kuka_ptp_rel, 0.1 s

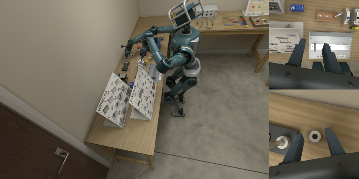R joints 85 15 -103 46 -88 46 8, 708 -116 873, 45 21 -87, 42 -91 0, 44. L joints 137 59 -101 121 -69 91 51, 381 217 1160, 30 -6 -95, -19 -98 0, 35. Torso joints 381. Base. Camera 117 1189 1912, 26 -59 -76, -96 -22 -16

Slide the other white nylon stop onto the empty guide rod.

R: PTP_REL {A1 -0.97, A2 -0.56, A3 0.01, A4 -1.05, A5 -0.07, A6 -0.70, A7 -0.45}
